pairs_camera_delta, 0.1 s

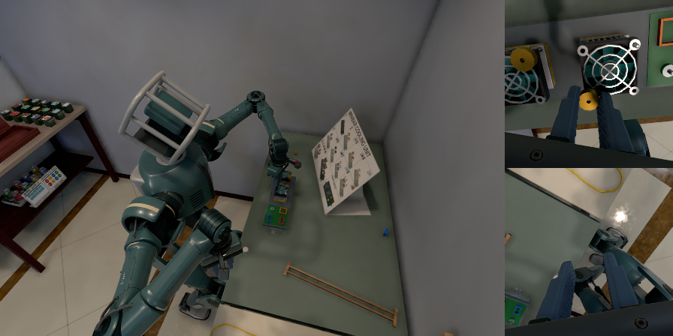R -83 283 772, 2 72 69, -89 33 -32, 31. L 116 64 1241, 3 72 69, -56 58 -59, 19. Base. Camera 1011, -2 -72 -69

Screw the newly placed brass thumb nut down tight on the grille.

R: position x=+0 y=+0 z=+0 | L: position x=+0 y=+0 z=+0 rotation rx=+0.6 ry=+18.0 rz=+17.3 grip=+10
